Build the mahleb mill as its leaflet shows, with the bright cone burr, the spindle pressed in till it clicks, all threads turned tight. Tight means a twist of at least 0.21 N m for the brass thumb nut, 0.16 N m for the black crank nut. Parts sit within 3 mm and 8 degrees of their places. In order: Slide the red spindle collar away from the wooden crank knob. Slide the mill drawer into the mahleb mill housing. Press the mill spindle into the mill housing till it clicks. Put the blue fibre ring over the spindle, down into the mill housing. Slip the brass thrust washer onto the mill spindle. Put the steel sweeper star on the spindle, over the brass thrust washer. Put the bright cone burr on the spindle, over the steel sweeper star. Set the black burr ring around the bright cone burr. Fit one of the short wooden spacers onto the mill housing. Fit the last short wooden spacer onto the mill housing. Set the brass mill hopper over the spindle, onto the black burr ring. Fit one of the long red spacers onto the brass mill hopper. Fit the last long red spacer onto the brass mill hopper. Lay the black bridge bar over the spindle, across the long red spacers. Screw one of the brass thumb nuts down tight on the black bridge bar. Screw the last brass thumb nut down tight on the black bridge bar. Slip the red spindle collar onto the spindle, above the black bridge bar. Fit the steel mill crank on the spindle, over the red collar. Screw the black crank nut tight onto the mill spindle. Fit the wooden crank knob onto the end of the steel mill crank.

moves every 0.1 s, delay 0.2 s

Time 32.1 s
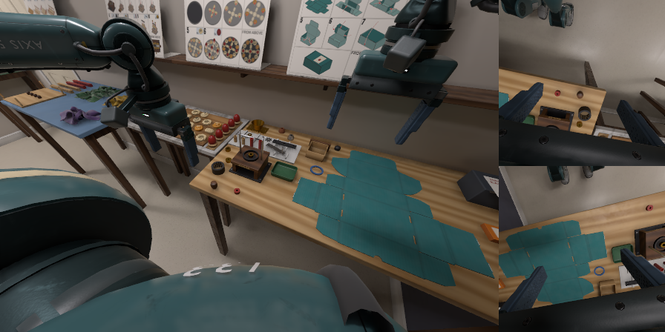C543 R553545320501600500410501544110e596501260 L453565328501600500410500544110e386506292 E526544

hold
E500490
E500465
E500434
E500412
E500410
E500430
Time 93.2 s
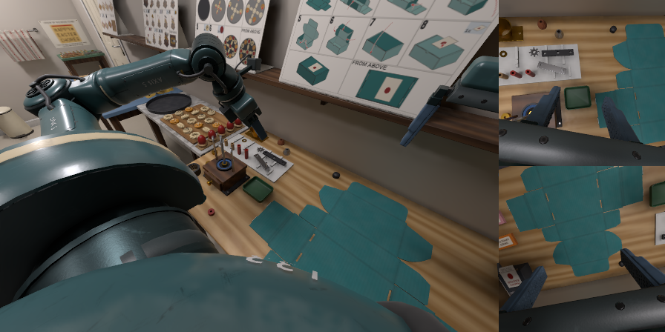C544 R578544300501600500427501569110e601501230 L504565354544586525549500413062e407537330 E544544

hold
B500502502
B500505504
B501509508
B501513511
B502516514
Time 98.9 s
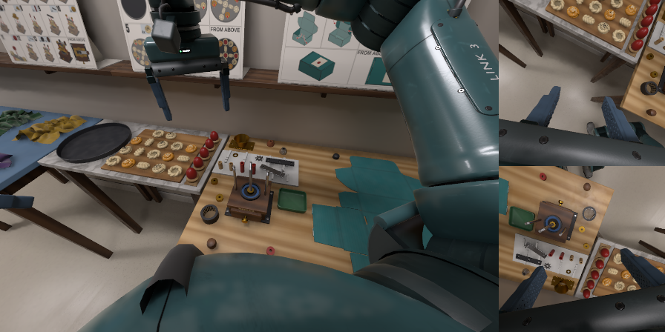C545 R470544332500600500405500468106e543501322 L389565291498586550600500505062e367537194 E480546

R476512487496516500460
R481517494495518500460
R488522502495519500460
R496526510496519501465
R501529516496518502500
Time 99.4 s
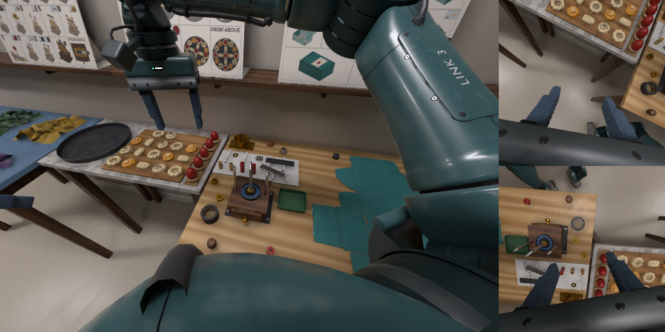C545 R460552329500600492400500497061e534504322 L389565291498586550600500505062e368537194 E480546

R505530519496518503500e512513508
R505530519496518503500
R505530519496518502500
R504530519496518502500
R504529519496518502500
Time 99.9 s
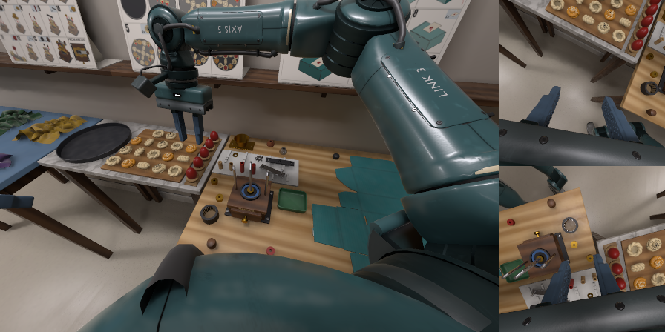C545 R461567338493599486405497531035e538512326 L389565291498586550600500505062e367537194 E480546

R505529519496518502500
R505530519496518502500
R504530520496519502500
R505529520496519502500
R507528521496518502500
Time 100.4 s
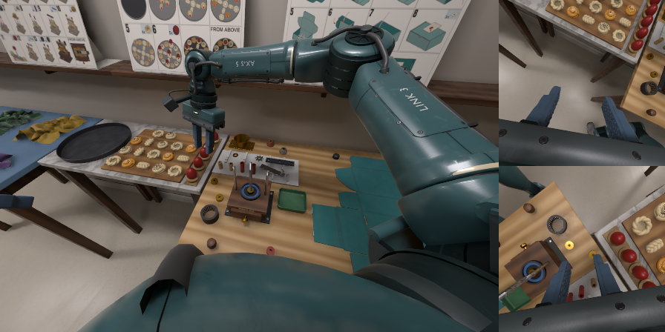C545 R464583348484597482421498561035e542522330 L389565291498586550600500505062e367537194 E480546

R509527522497518503500
R509527523498518503500
R511525524498518504500
R512523525498518504500
R514521526498519504500e512512501
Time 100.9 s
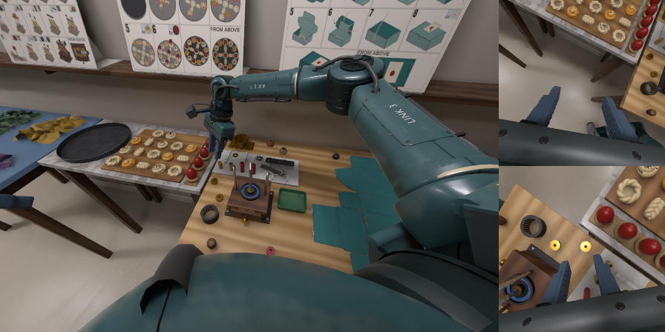C545 R468598360472595484446499584035e547531332 L389565291498586550600500505062e368537194 E480546

R515520526499519504500e512511501
R517519527499518504500e513511500
R517519527499518504500e513511500
R518518527500518505500
R517518526500518505500
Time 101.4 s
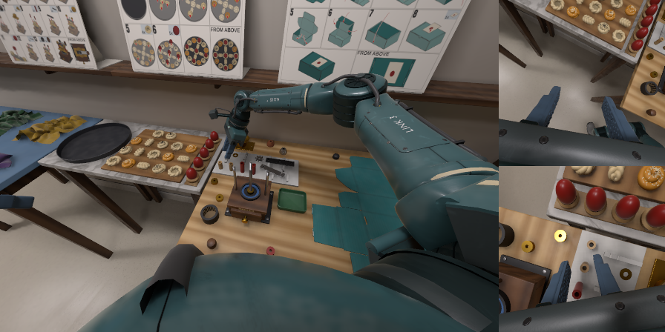C545 R476609375461592492478499597035e553538332 L389565291498586550600500505062e367537194 E480546

R518517527500519505500
R517518527499518504500
R517517526499517504500
R514515522500515503500
R511511516500511502500
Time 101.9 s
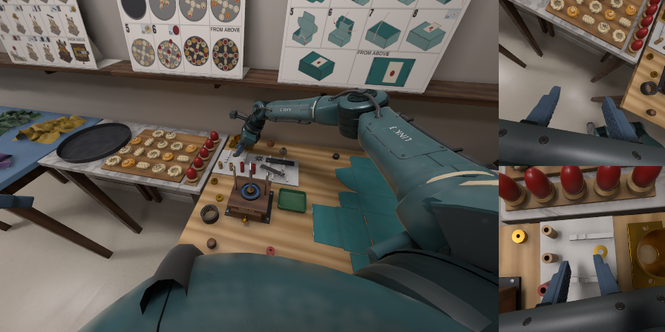C545 R485618389453588506511500599035e557545331 L389565291498586550600500505062e367537194 E480546

R507507510500506502500
hold
R501501501500501500500
hold
hold
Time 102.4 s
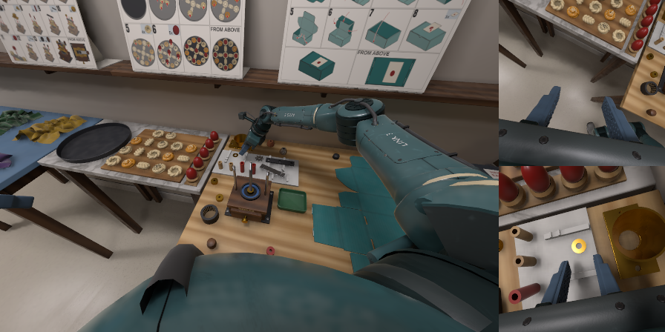C545 R489621394451587511522500598035e558548331 L389565291498586550600500505062e367537194 E480546

R491504501
R483509502501500500500
R481512502
R483511503
R486510502
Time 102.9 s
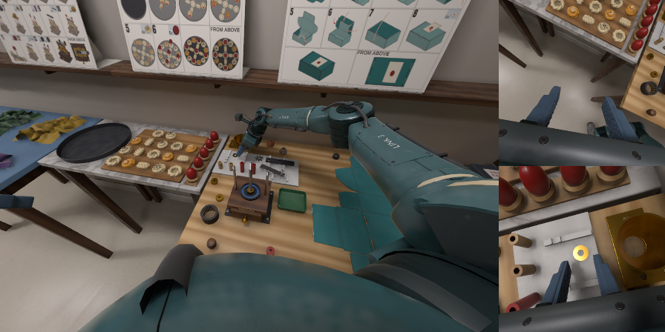C545 R483624394451587511522500597035e552551331 L389565291498586550600500505062e368537194 E480546

R490508502
R495505502
hold
hold
hold
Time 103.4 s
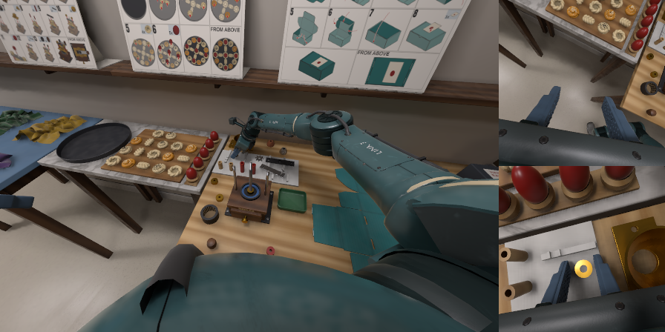C545 R479628395451587511522500597035e544555330 L389565291498586550600500505062e367537194 E480546

R500500500500500500465
R499500500
hold
hold
hold
hold
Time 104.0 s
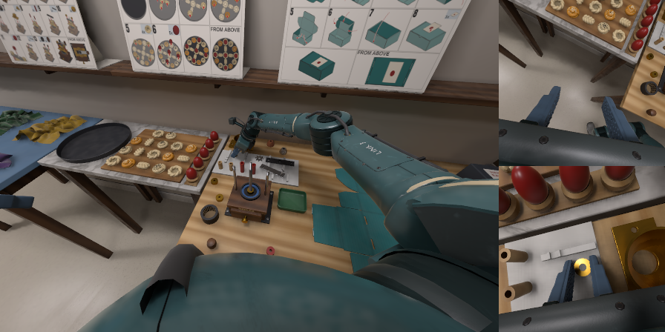C545 R478628395451587512522500597023e544555330 L389565291498586550600500505062e367537194 E480546

hold
R503490499
R507479498501501500500
R509470494501507500500
R508467488500513500500
R505465485499516500500e525454500 Le500500501
R504465483499518500500e516452498
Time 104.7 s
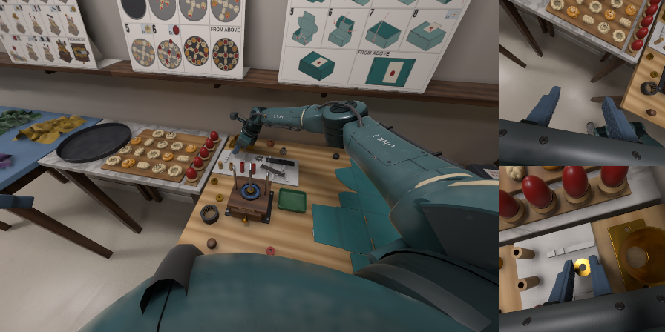C545 R481619393452586516529498596023e556543332 L389565291498586550600500505062e367537194 E480546

R504467482499519500500e514457495
R504468482499519500500e514468494
R504469480499518501500e515474493
R505471478499519501500e515479493
R505474475499519500500e514484493
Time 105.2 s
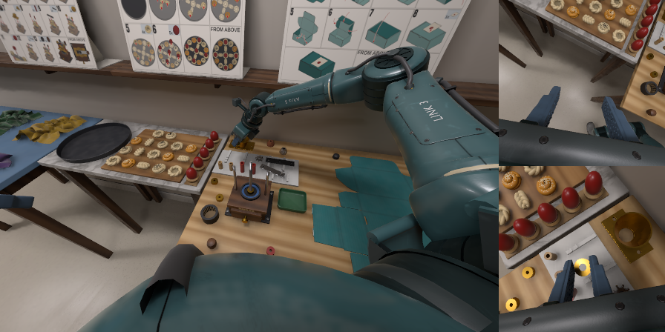C545 R484601384460586530559499581023e564523329 L389565291498586550600500505062e367537194 E480546

R505475474500519500500e512486493
R506477472500519500500
R507480470499519500500
R507483468499519500500
R507484467499519500500
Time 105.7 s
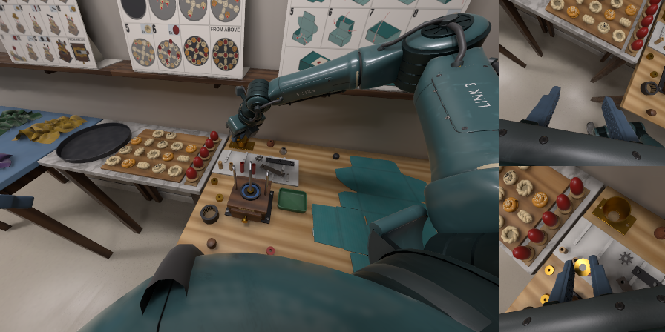C545 R487587370472586542583499556023e570513325 L389565291498586550600500505062e367537194 E480546

R507484466500519500500
R507484466499519500500e492479493
R507485466499519500500
R507485465499519499500
R507485464499519499500
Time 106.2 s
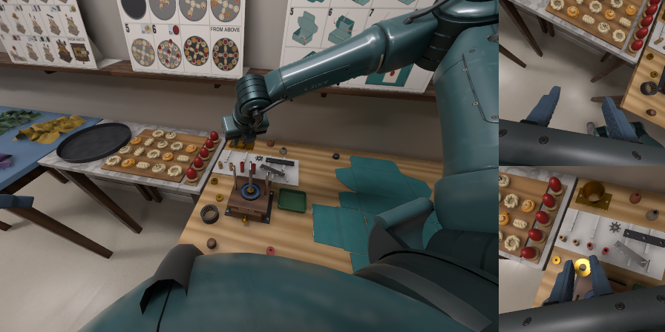C545 R491578352487586549597500525023e568504321 L389565291498586550600500505062e367537194 E480546

R508485464499519500500
R508491465499518500500
R507498467499517500500e481486494
R505504473499515500500
R504506481499511500500
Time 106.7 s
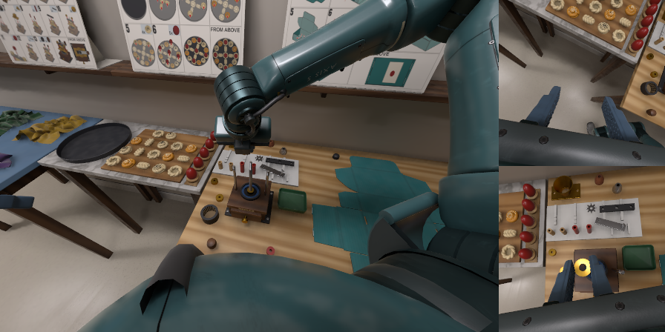C545 R496572334504586551600500491023e561495318 L389565291498586550600500505062e367537194 E480546

R502505490
hold
R500501500500500499500
R500500500
hold
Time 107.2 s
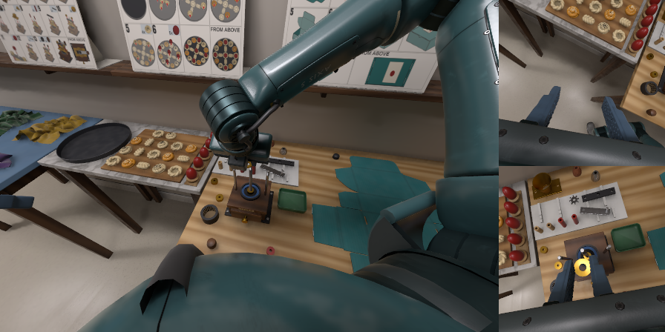C545 R497574327511586549598500478023e557494318 L389565291498586550600500505062e367537194 E480546

R500500502
R503503509
R506506517
R506508516
R503509511
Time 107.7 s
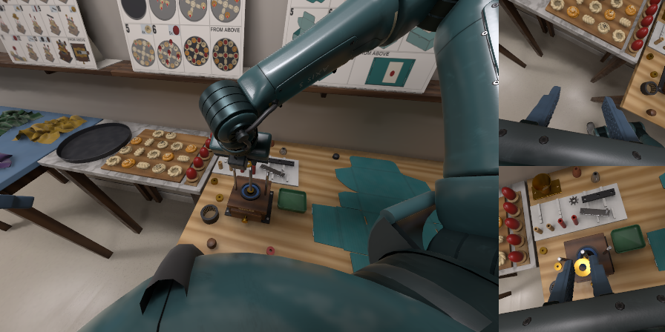C545 R498574329511586549598499478023e559496319 L389565291498586550600500505062e368537194 E480546

R501511505
R500512501
R500508499
hold
hold
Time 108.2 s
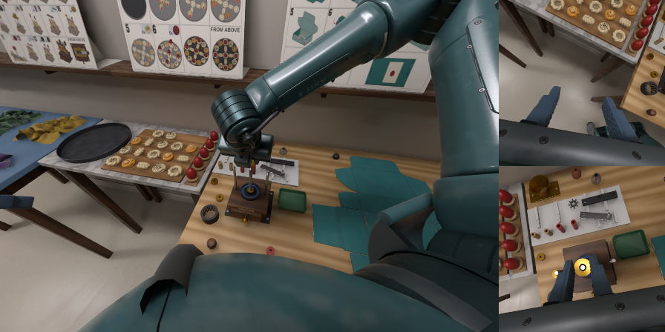C545 R499580333511586549598500478023e558499321 L389565291498586550600500505062e368537194 E480546

R500510500
R500521500
R500529500
R499532500e487514508
R500533500e486516508
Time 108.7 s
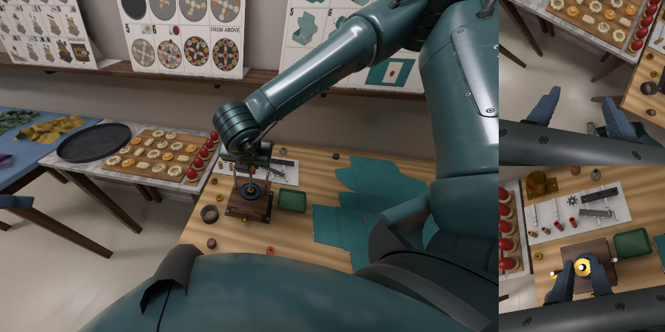C545 R499586333511586549598499478023e556503323 L389565291498586550600500505062e368537194 E480546

R500533500e488518509
R500533499e490523510
R500532499e495531511
R500526500e499528509
R500518500e502523506
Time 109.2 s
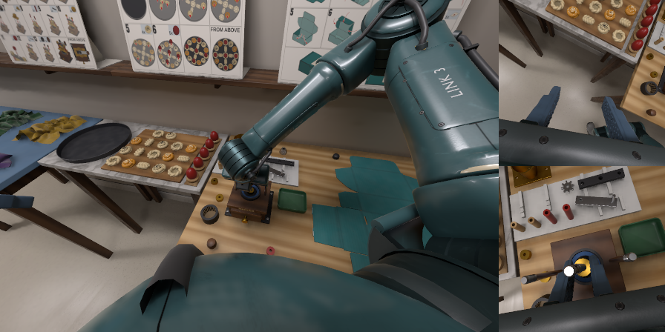C545 R499603333512586549598499478023e550515328 L389565291498586550600500505062e367537194 E480546

R500509500e503514504
hold
hold
hold
R500500500500500500510
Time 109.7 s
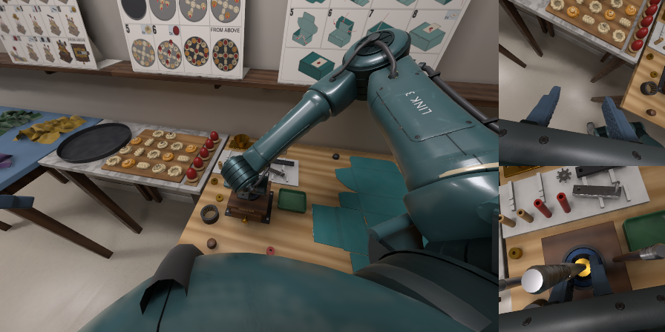C545 R499610333511586549598500478023e551521330 L389565291498586550600500505062e367537194 E480546

R499498500
R498491496
R498480493
R499468494
R499458498e512473491
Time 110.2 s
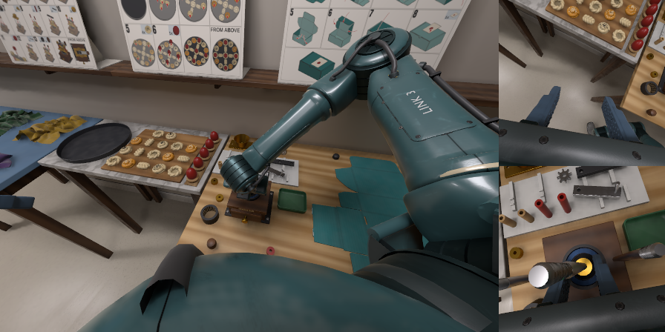C545 R498607332511586549598500478033e551519329 L389565291498586550600500505062e368537194 E480546

R500452500e514469488
R500449501500500500500
R501449505500499501500
R503455511500497500515
R507477525500493500500
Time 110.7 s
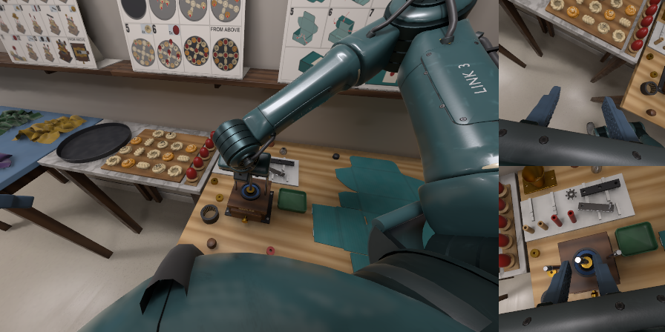C545 R498583331510586550598500479033e560505324 L389565291498586550600500505062e368537194 E480546

R510501538500489500500
R512520543500487500500e527518501
R511528543500487500500e522520502
R510531542501487500500e520521502
R511531541501487500500
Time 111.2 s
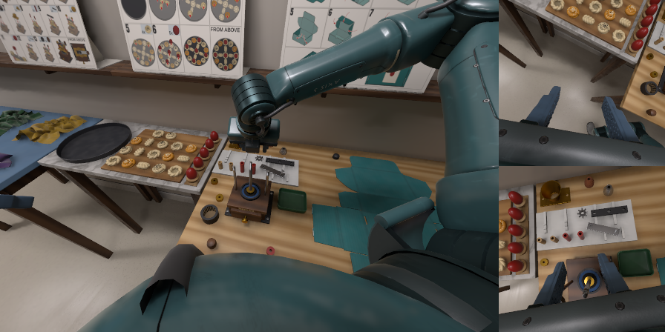C545 R503580348502587550600500496048e574509322 L389565291498586550600500505062e367537194 E480546

R511532540500487500500
R510534539500487500500e513526503
R509537537501487500500e510531504
R509539534501487500500
R508540531500488500500
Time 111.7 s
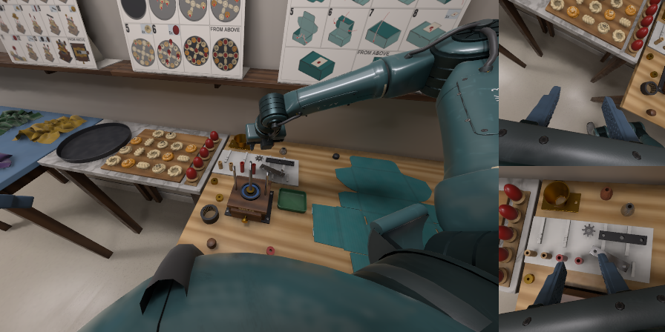C545 R508596369490587549598500519048e581523324 L389565291498586550600500505062e368537194 E480546

R507538528500489501500
R505531521501491501500
R503521514501493500500e499518502
R501511507e502514500
Re501507500
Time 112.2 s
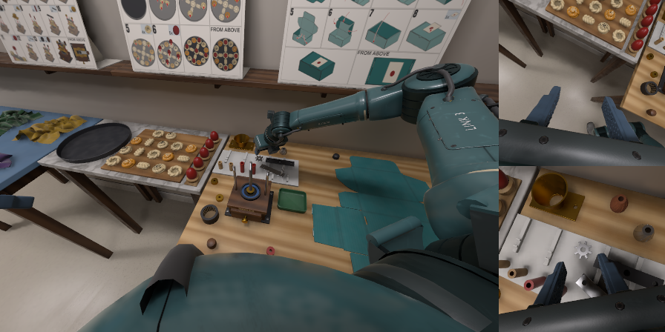C545 R511615384481586546592500538048e580534326 L389565291498586550600500505062e367537194 E480546

hold
hold
hold
hold
R496510503500499500500
R493519507499498500500
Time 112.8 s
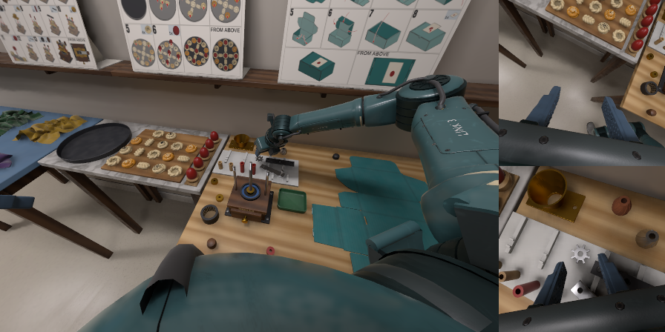C545 R512617385480586546592500540048e581536326 L389565291498586550600500505062e368537194 E480546

R493523510
R494520510500499500500
R495517508
R496513506
R498507504
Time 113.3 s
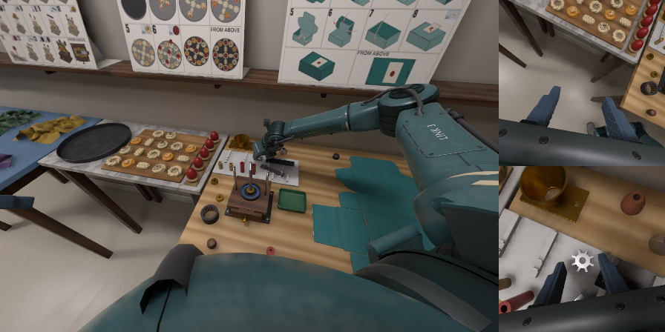C545 R508626389479587545591500542048e574542328 L389565291498586550600500505062e368537194 E480546

hold
hold
hold
R500501500500500500460
R499501499500500500460
R499501499499500500460
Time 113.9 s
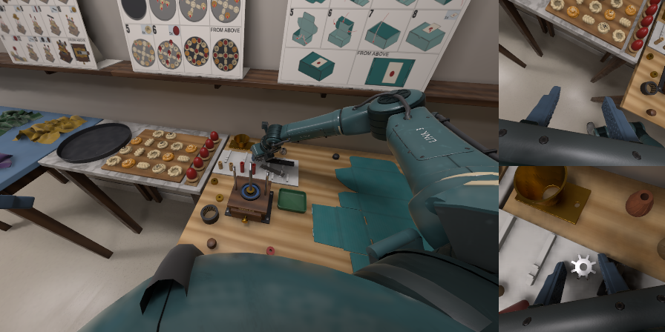C545 R508628390479587545591500542048e572543329 L389565291498586550600500505062e368537194 E480546

R499501499499500500490
R500501500500500500490
R500501500500500500490
R500501500500500500490
hold
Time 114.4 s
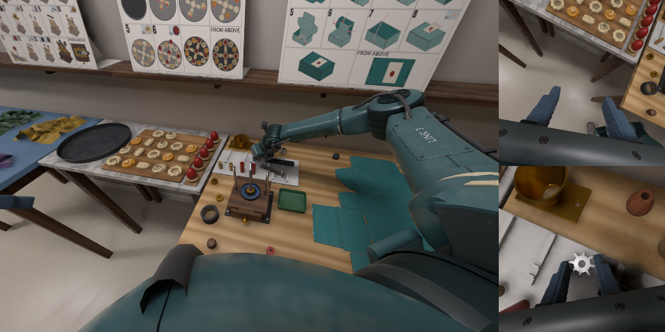C545 R507628390479587545591500542036e572543329 L389565291498586550600500505062e368537194 E480546

hold
R500490499e502492500
R499479499e503485500
R499466496500502500500
R499459490500505500500
R498455484500508500500
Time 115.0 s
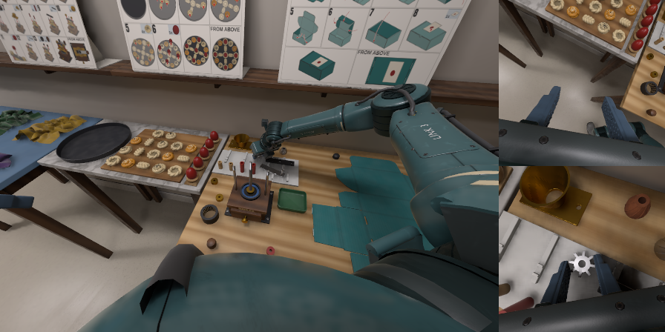C545 R507622390479587545591500542036e574537328 L389565291498586550600500505062e368537194 E480546

R496455479499510500500
R495457473499511500500e506477495
R495461468500511500500e503476495
R494465464500511500500
R493468461500511500500
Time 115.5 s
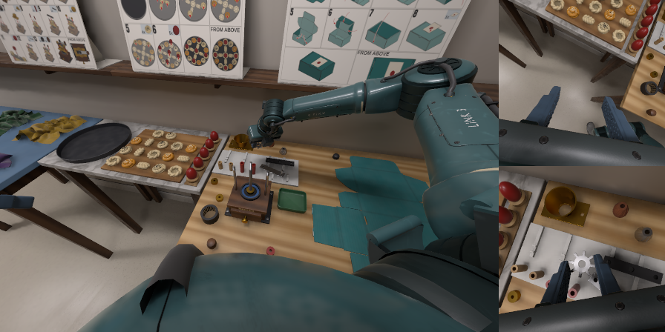C545 R506599378487587548596500526036e579525325 L389565291498586550600500505062e367537194 E480546

R493470459499511500500
R493470459499511499500
R493470458500511499500e488478498
R493470458500511500500e486475497
R493470458499511500500
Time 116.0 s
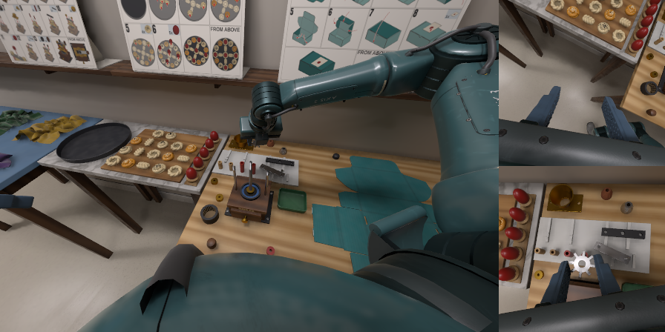C545 R503582357497587550600500507036e577515324 L389565291498586550600500505062e367537194 E480546

R492474457499511500500
R492487456500511500500
R492500457500511499500
R494508465499509499500
R496510475499506500500
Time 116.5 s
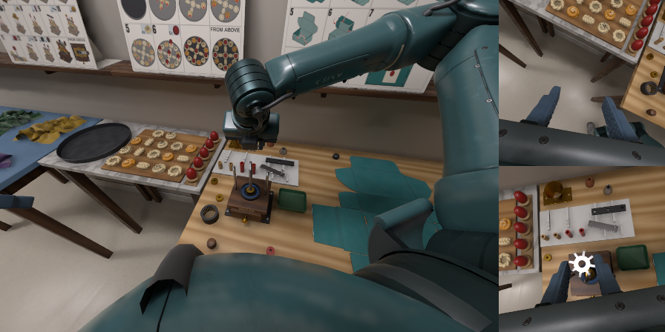C545 R499571335506587550599501487036e565506323 L389565291498586550600500505062e367537194 E480546

R498506487
hold
hold
hold
R502503510
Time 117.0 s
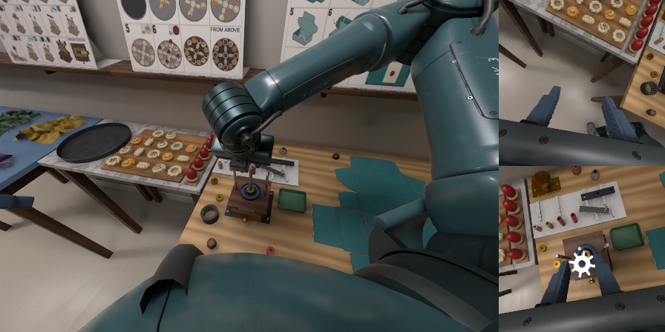C545 R498574326510587549598500480036e560506324 L389565291498586550600500505062e367537194 E480546

R503506518
R503508517e506505501
R502509510e502501500
R500510504e499503501
R500510501
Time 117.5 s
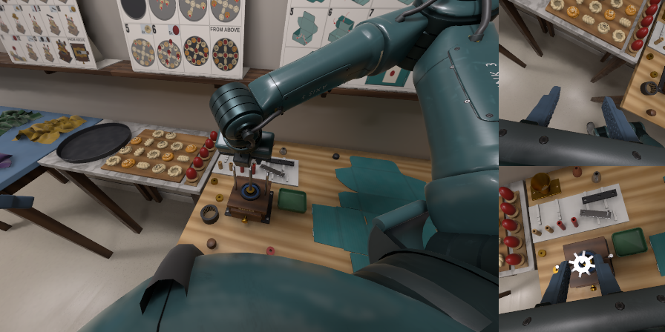C545 R499577332510587548598500480036e562508324 L389565291498586550600500505062e367537194 E480546

R500507500
hold
hold
hold
R500510500
R500521500
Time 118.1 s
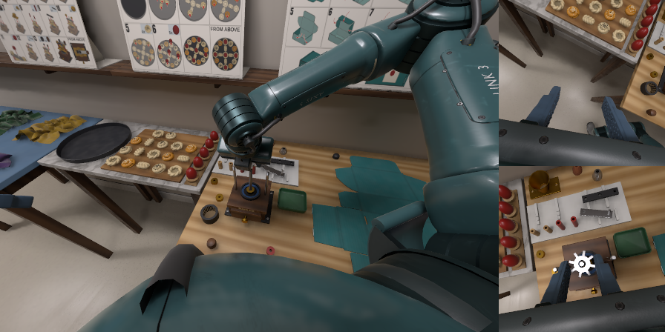C545 R499580332510587549598500480036e562509325 L389564291498586550600500505062e367537194 E480546

R500529500
R500531500
R500532499
R500533499
R500532500e490516505
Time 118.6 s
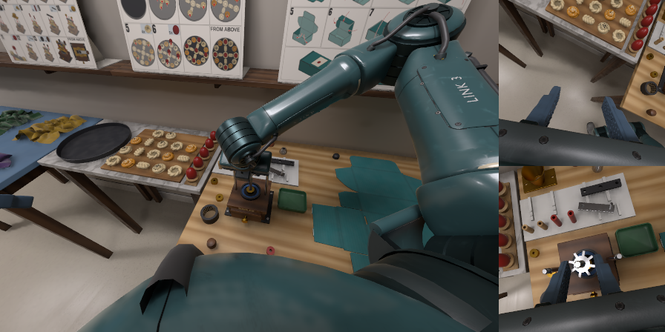C545 R499592332510587549598500480036e558517329 L389565291498586550600500505062e367537194 E480546

R501530500
R500524499
R500517499
R500509500
hold
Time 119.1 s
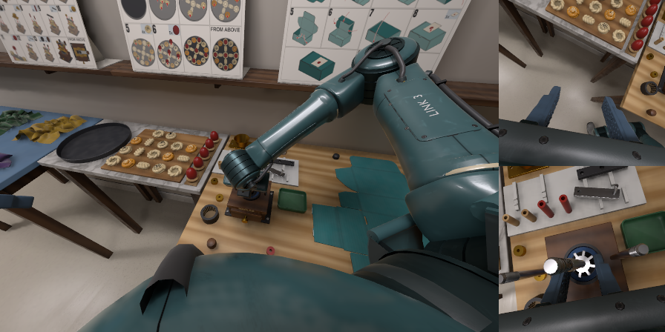C545 R499608332510587549598500480036e554525331 L389565291498586550600500505062e367537194 E480546

hold
hold
R500501500500500500510
R500499499500500500508
R499490496
R498479493
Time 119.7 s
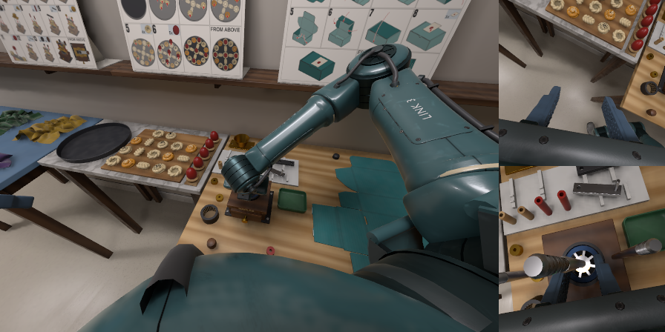C545 R499609332510587549598500480043e554526331 L389565291498586550600500505062e367537194 E480546

R498466495e504478495
R499456498e511471493
R500448500e514469490
R501446502500500500506e516470488
R505448508500498500500
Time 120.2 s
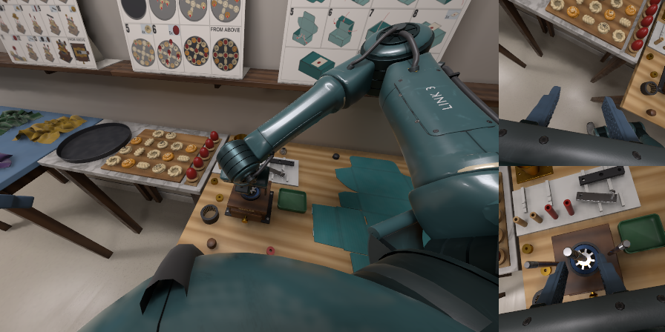C545 R498593330510587549598500480044e558514328 L389565291498586550600500505062e368537194 E480546

R510456516500496500500
R517481527500494500500
R523508536500492499500
R526525540500492499500
R526530540500492500500
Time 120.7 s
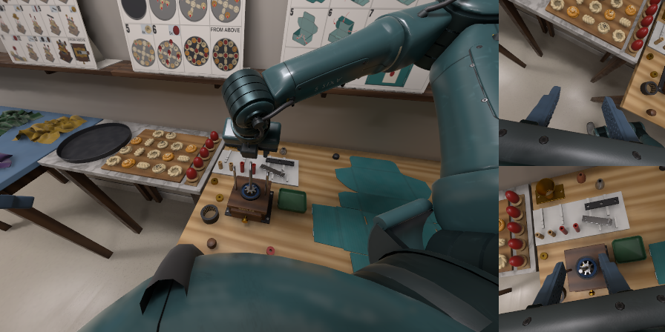C545 R504574338506587549599501487050e575510323 L389565291498586550600500505062e368537194 E480546

R525532538501491500500e530522493
R525532538501491500500e526519492
R525532538501492500500e521519493
R526532538500492500500e519519493
R525532537500491500500e515517494
